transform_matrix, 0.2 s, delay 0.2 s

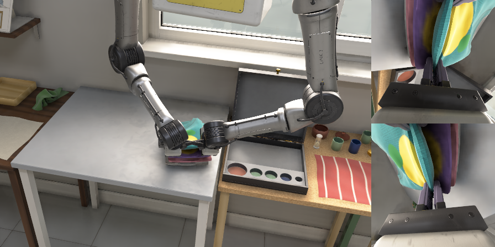R 36 -95 81, -60 -24 -77, 69 33 -64, 8. L -16 9 82, -56 -34 -76, -68 -33 65, 7. Base. Camera 1026 289 895, -79 -27 -56, -35 93 4
right matrix: -0.409 0.690 -0.597 0.036 0.912 0.332 -0.240 -0.095 0.033 -0.643 -0.765 0.081; gripper: 0.008
left matrix: 0.469 -0.681 -0.562 -0.016 -0.882 -0.330 -0.337 0.009 0.044 0.654 -0.755 0.082; gripper: 0.007
base: 0.000 0.000 0.000

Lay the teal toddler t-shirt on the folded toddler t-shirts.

right matrix: -0.409 0.690 -0.598 0.037 0.912 0.332 -0.241 -0.094 0.032 -0.644 -0.765 0.080; gripper: 0.019
left matrix: 0.469 -0.684 -0.558 -0.015 -0.882 -0.334 -0.333 0.011 0.042 0.648 -0.760 0.079; gripper: 0.019
